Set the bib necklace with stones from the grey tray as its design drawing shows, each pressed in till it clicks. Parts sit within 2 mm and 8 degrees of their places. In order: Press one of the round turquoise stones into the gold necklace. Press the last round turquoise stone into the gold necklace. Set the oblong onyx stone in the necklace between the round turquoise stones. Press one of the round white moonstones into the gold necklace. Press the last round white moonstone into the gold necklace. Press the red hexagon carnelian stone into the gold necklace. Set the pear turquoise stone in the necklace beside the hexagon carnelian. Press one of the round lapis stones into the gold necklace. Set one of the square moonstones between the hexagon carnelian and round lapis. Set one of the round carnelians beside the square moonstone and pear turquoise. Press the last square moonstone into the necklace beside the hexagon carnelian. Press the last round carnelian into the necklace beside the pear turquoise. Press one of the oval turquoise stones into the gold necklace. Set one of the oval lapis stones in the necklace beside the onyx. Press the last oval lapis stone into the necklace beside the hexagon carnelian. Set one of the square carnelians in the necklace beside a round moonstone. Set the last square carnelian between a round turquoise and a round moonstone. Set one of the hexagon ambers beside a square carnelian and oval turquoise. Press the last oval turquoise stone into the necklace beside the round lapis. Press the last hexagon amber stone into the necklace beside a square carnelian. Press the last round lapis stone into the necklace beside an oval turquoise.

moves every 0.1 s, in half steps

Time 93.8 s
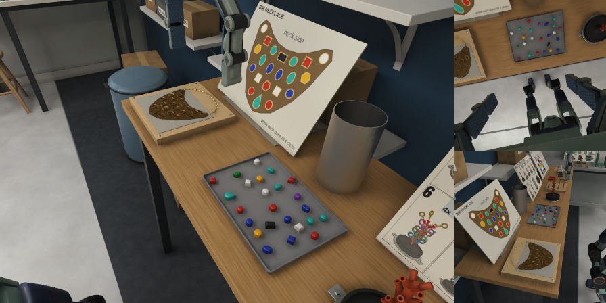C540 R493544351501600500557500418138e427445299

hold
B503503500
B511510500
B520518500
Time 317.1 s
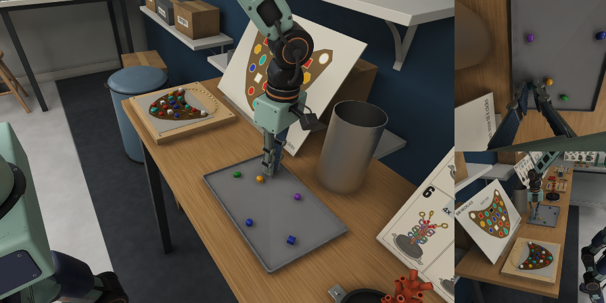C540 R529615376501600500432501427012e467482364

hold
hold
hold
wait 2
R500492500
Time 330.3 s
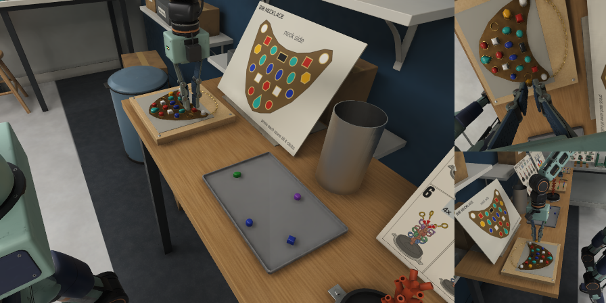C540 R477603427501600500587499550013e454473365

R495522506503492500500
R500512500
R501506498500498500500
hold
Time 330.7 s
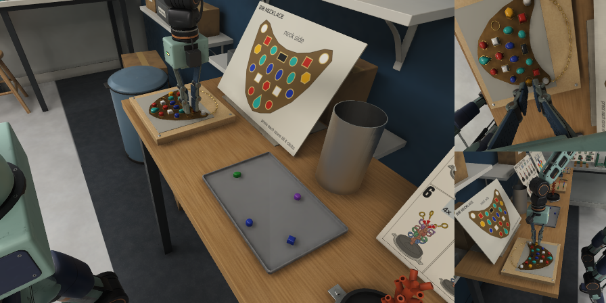C540 R477606427501600501585499552013e454475367

hold
hold
R500506500500502500500
R498514499
R498514499
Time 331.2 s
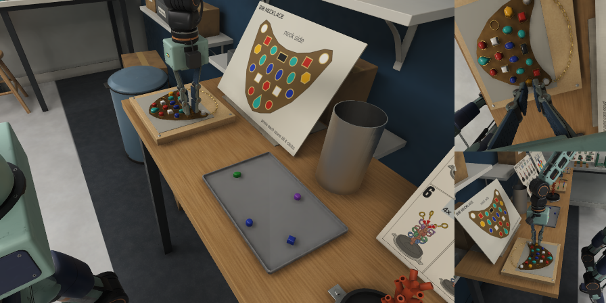C540 R477607427501600500586499551013e455476367

R498512499
R500508500
R500508500
R500508500
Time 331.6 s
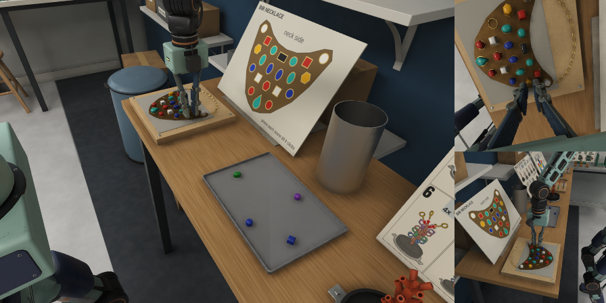C540 R477609427501600500586499551013e455477368

R500512500
R500514500
R500520500
R501522498
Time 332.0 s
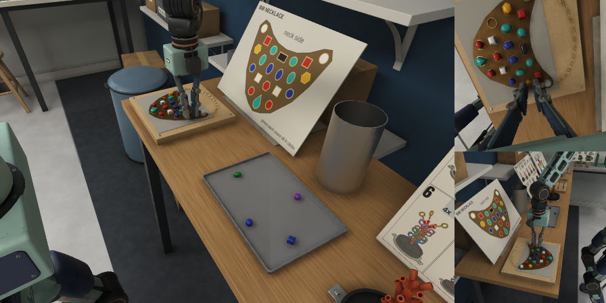C540 R477610427501600501586498551013e455477368

R501524498
hold
hold
R500514500
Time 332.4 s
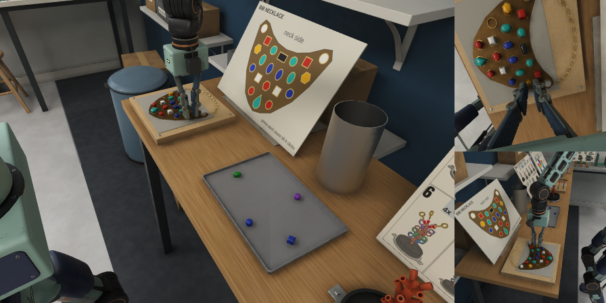C540 R477610427501600501586498551013e455478368

R500506500
R500500500
R501496498
R501494498
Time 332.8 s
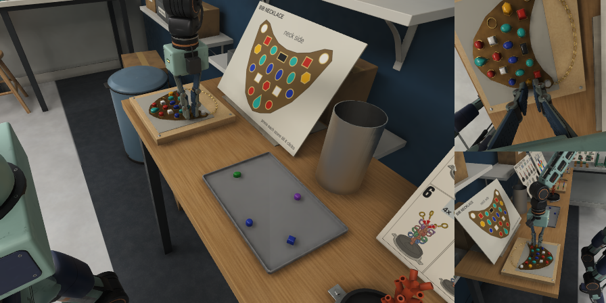C540 R477610427501600501586499551013e455477368

hold
hold
R500496500500500500510
R500498500500500500504
hold
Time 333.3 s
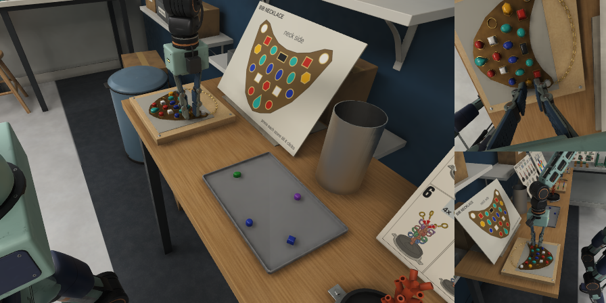C540 R477609427501600501586499551017e455477368

hold
hold
hold
R500498500
R500496500
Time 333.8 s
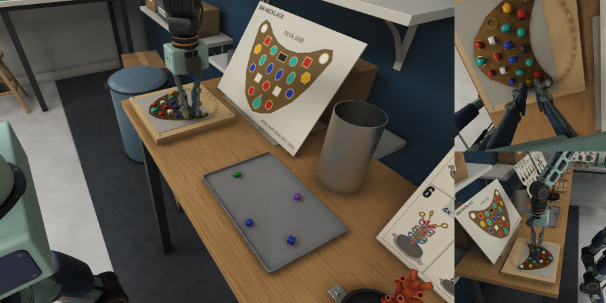C540 R477609427501600501586499551018e455477368

R500488500
R501482496e488488495
R506474487500504500500e490480487
R512466473500508500500
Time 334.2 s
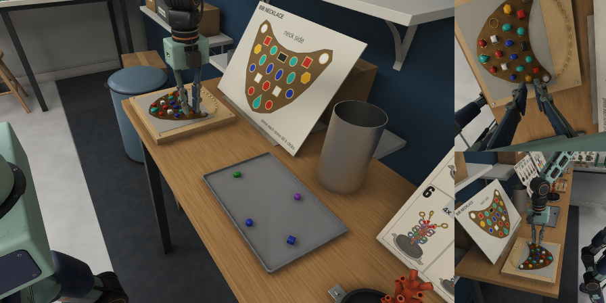C540 R478605425501600501587499550018e454474366

R521466450500516500500
R529470431500522500500
R538472417499530502500
R543474408499536502500
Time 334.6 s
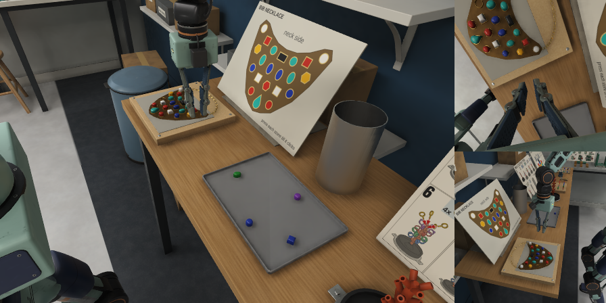C540 R485598409501600501595499532018e454466357

R542478405499536502500
R542482402498536499500
R543486401498538499500
R542492402499538502500
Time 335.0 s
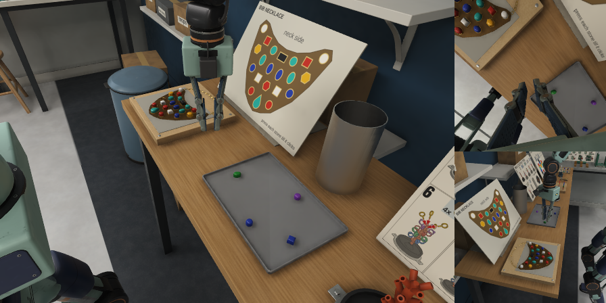C540 R494594388501600501600499504018e454459345

R542500402499536502500
R544508404499536502500
R542514405500536500500
R544518404498538499500
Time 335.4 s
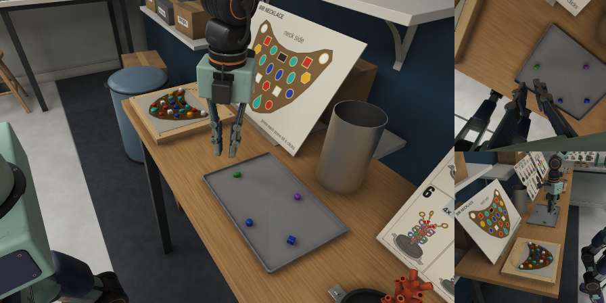C540 R503596366501600501597499477018e457456337

R542522405498538499500
R542526405500538500500
R539530413500536500500
R534534424500534500500
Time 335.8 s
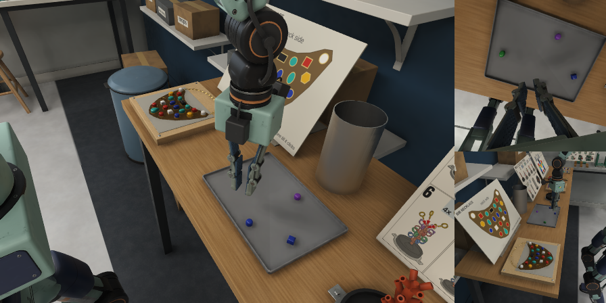C540 R512602346501600501587500450018e464458331

R526538444499532502500
R518538463498526499500
R508530481498518499500
R501520493498512499500
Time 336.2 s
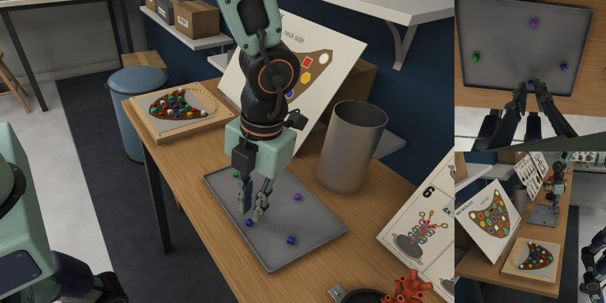C540 R515609339501600500577500436018e471463330

R500510500
R500506503
hold
R500500500
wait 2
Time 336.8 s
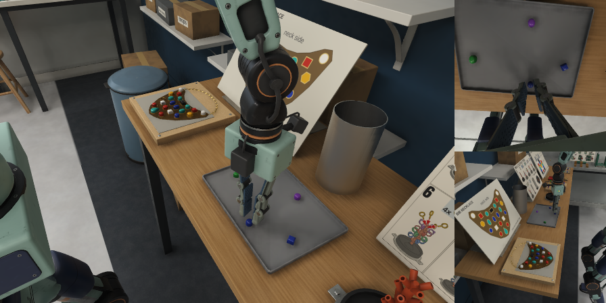C540 R515610339501600500576499435018e472463331

R500506500
R498512499
R498516499
R500514500
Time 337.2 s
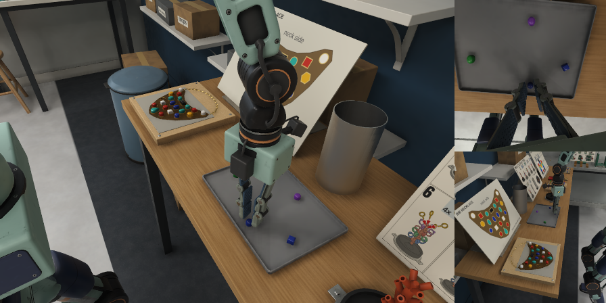C540 R515613339501600500576499435018e474465331

R502512501
R500508500
R500506500
hold
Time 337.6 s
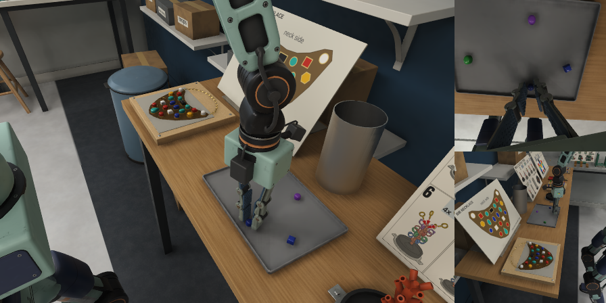C540 R515615339501600500576499435018e475466331

hold
R498500499500500500482
hold
R500500500
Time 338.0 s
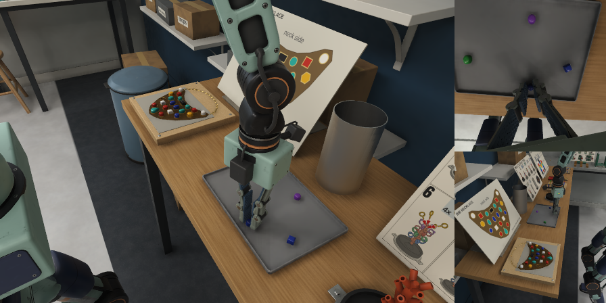C540 R515615339501600500576499435013e475466331

hold
hold
hold
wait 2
R500494500
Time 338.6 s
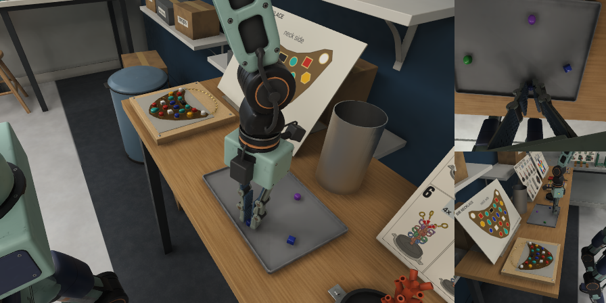C540 R515615339501600500576499435012e475466331

R500486500
R500476500
R499468502
R493466512500498500500
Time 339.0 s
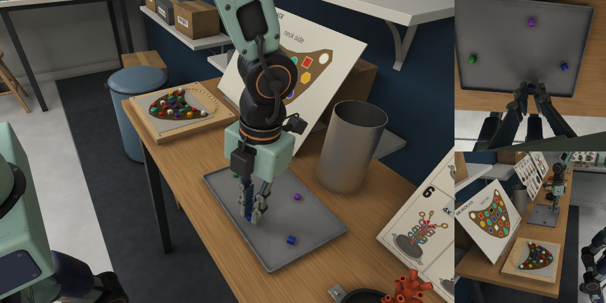C540 R515610339501600500576499435012e472463330

R484466526500494500500
R474468546500488500500e459482521
R463470566499482502500
R456472578499474502500
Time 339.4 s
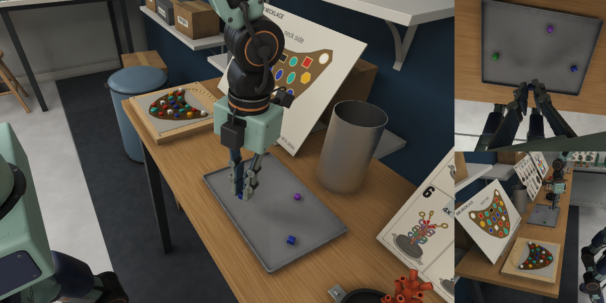C540 R509603349501600500581499442012e463459334

R451474584500468500500
R450474586500466500500
R448476587500464500500
R450478591502462501500
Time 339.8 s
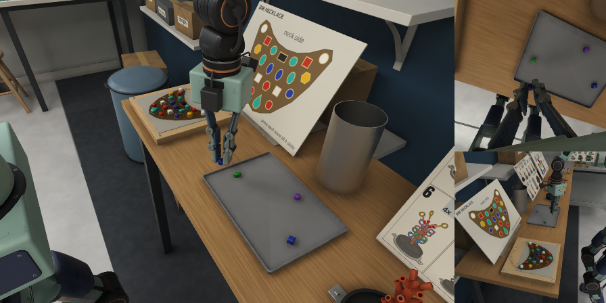C540 R500598365501600499592498461012e454456339

R449482590502462501500
R449484590502462501500
R449486590500464500500
R449490590500464500500
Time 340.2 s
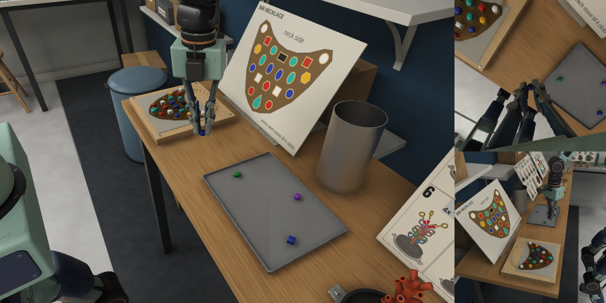C540 R487593388501600500600499492012e449457344

R449496590502462501500
R449498590502462501500
R449500593500462500500
R449504593500464500500
